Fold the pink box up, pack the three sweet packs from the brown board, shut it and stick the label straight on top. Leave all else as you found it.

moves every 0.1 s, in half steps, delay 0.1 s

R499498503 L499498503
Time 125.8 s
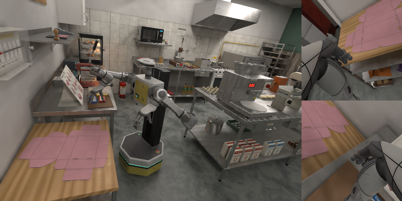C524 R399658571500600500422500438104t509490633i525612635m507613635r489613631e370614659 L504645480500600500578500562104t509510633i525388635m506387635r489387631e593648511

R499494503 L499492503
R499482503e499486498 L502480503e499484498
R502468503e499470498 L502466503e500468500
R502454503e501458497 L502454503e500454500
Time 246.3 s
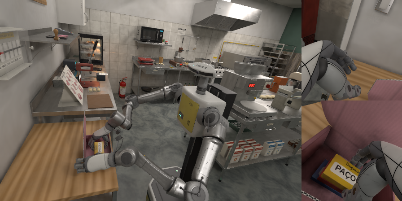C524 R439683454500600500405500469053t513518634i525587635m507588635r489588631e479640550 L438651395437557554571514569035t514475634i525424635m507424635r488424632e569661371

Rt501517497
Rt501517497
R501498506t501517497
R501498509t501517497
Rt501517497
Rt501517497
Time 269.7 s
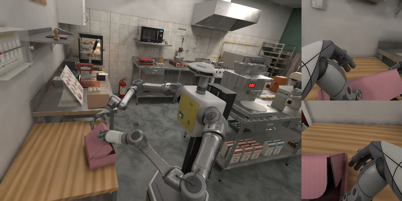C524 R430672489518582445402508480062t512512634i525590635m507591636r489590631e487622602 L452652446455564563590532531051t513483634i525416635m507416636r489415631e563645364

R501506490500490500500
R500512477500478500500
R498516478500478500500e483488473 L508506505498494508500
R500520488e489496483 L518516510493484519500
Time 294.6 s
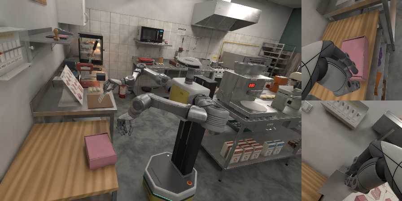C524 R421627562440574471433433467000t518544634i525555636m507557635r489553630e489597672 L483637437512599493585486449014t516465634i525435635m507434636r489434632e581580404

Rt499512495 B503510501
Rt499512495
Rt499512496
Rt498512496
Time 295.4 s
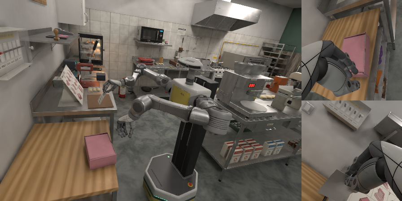C524 R421628558440574470433433467000t518544633i525555636m507557635r489553630e489598667 L483636433512599493585486449014t516465634i525435635m507434636r489434632e583580399

Rt498512496
Rt498512496
Rt498512496
R504498495t498512495 L497500499
R514506463t498512495 L466516495499498498500
R524514426499500503500t498512495 L430536490497498495500
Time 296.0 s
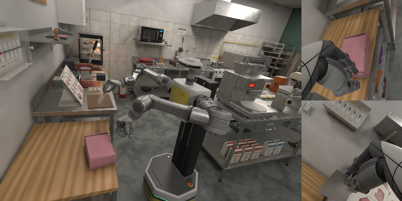C524 R421628558440574470433433467000t518544633i525555636m507557635r489553630e489598667 L483637433512599493585486449014t516465634i525435635m507434636r489434632e582581399

R528520405498498504500t498512496 L407550488496498493500
R529520399t498512496e429572410 L403550488497496495500
R534518400499498503500t498512496e435564404 L406546490495496496500
R536516404499498506500t497512495e443560399 L409544491495496496500
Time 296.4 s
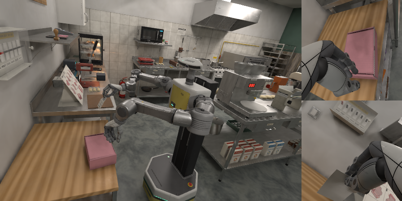C524 R426632540439573469435432468000t518544633i525555636m507557635r489553630e475612652 L465646431517598492585481451014t516465634i525435635m507434636r489434632e564587404

R534518403t497512495e451558392 L409546491495496496500
R528522402498500504500t497512495e459554389 L411544490494496499500
R526524403495500510500t497512495 L442528494496498500500
R528528405491500520500t497512495 L480510498
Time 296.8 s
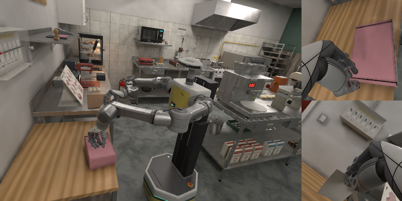C524 R432636519437571468437429468000t518544633i525555636m507557635r489553630e464624630 L446656428522597490585476454014t516465634i525435635m507434636r489434632e543594417

R530528405486500527500t497512496i499492497e497574393
R529532404484502531500t497512496e503566392 L506496501498500501500
R525536404484502531500t497512495i498493497e510560392
R521538406486502530500t497512495e517554395
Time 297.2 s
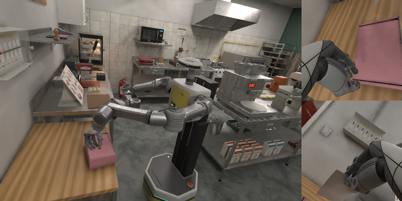C524 R437642498425555464451417475000t517544633i526555636m507557635r489553630e463639607 L443657428522597489585476454014t516465634i525435635m507434636r489434632e540595419

R523538405486502530500t497512495e524550395
R523538405484502531500t497512496e529542392
R523538405484502531500t497512496e533534392
R521534409486500530500t497512496i499492497e538528396
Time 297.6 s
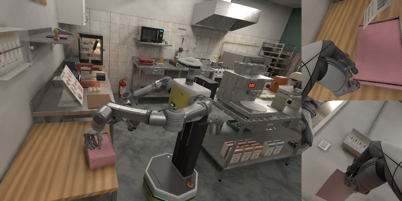C524 R441649477414533461471405486000t518544633i525555636m507557635r489553630e468650584 L443658428522597489585475454014t516465634i525435635m507434636r489434632e540595419

R513522442491500520500t497512495e528518433
R505506482t497512495
R500498504t496512495m500495498
Rt496512495
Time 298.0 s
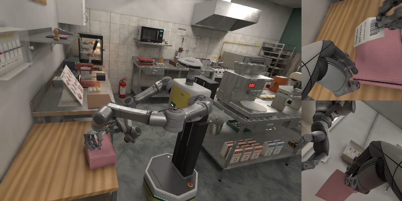C524 R444654464410516460485401493000t518544633i526555636m507557635r489553630e473654569 L443658427522597489585476454014t516465634i525435635m507434636r489434632e540595419

Rt496512495
Rt496512495 L501498502
R498500501t496512495
R497500502t497512495 L500498504
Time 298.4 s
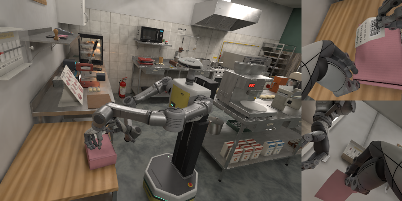C524 R444654464410517460485401493000t518544633i526555636m507557635r489553630e473654570 L443658428522597489585475454014t516465634i525435635m507434636r489434632e540595419

R499500503t497512495m499496498
Rt497512496
Rt497512496
Rt497512496
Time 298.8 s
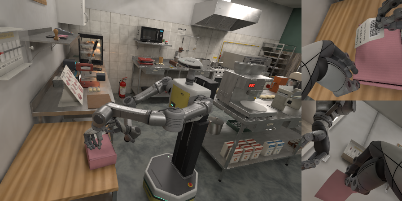C524 R443654464410517460485401493000t517544633i526555635m507557635r489553630e473654570 L443658428522597489585475454014t516465634i525435635m507434636r489434632e540595419

R501504502t496512495 L497500514
R501522502496502498500t496512495 L483510548
R498538501493502497500t496512495 L469520579e459510540
R499542503493500497500t496512496 L465526591e454510548
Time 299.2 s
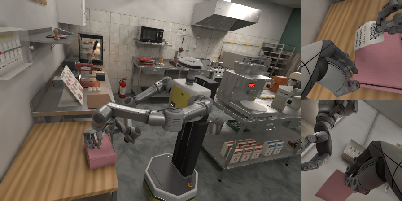C524 R443656464410517460484401494000t517544633i526555636m506557635r489553630e474655569 L441659432522597489586476454014t516465634i525435635m507434636r489434632e538596421

R505538504496500498500t496512496 L466526585
R510532505t496512496 L474528568
R512528504t496512495 L483528551
R510524505t496512495 L488528541
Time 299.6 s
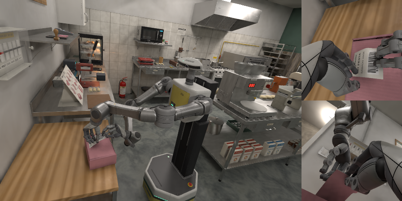C524 R444665464410517460483402497000t517544633i526555636m506557635r489553630e478660568 L434665449522597489585475454014t516465634i525435635m507434636r489434632e530598429

R511522507t496512495 L490524532
R511522507t496512496e508508497 L496512519
R510520505t496512496e507506496 L500502507
R507510503t496512496
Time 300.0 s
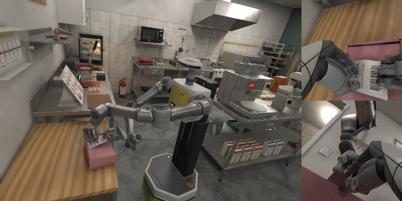C524 R446671465410517460482402497000t517544633i526555636m506557635r489553630e480663568 L431670456522597489585475454014t516465634i525435635m507434636r489434632e527602433

Rt496512495
Rt496512495
Rt496512495
Rt496512496m500495498 L503502501
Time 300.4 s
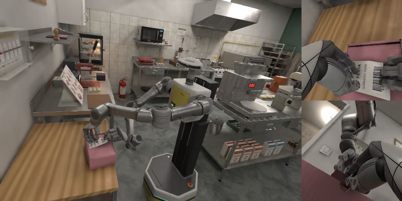C524 R447672465410517460482402497000t518544633i526555636m506557635r489553630e480663568 L431670456522597489585475454014t516465634i525435635m507434636r489434632e527602433

R504498502t496512496 L503518501
R505498504t496512496 L503530501
Rt496512495 L504532502
Rt496512495 L502524503
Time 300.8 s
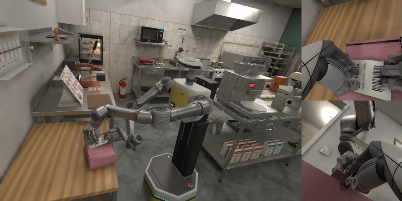C524 R447672466410518460482402497000t517544633i526555636m507557635r489553630e480663568 L431674455522597489585475454014t516465634i525435635m507434636r489434632e526604433

Rt496512495 L506520501
Rt496513495 Li500496502m500497501
Rt496513495 Li501494503
Rt496513495 L506516499i501493503m500495502
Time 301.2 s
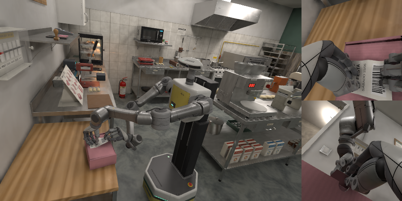C524 R447672466410517460482402497000t517544633i526555636m507557635r489553630e480663568 L430675456521597489586476454010t516465634i524439634m506438634r489434632e526605434

Rt496513495 Li501491503m500495503
Rt496513495 Li501490503m500494503
Rt497508497i499495498m499497498 Li501489503
R502492499t499502500i500499500m500499500 Li502488503m501493503
